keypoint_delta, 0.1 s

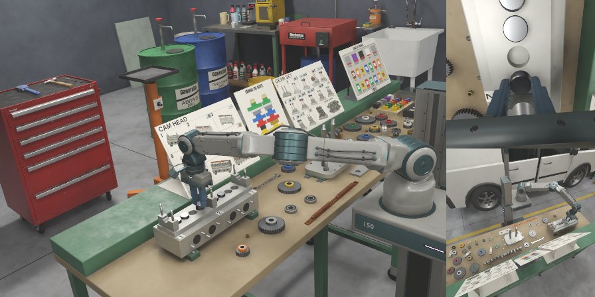R -151 776 1352, 1 100 0, -72 1 69, 29. Base. Camera 906, -4 40 92, 100 9 0

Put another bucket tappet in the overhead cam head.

R500509500479499520520499480 B500500500
